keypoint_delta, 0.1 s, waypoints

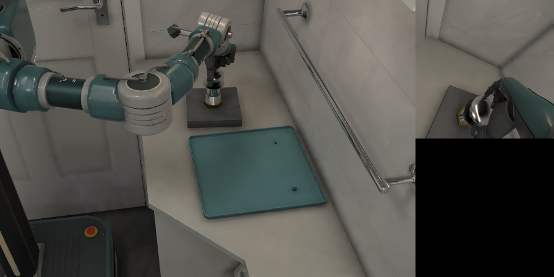R 24 746 1089, -1 100 0, 21 0 98, 44, tips 15 6 124, 15 87 125, 6 44 74, -10 40 66, -22 39 60. Base. Camera 879, 1 67 74, 100 -1 0

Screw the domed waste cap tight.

R500500501540501513460501486t500506500i500494500m500500500r500500500l500500500 B500500500
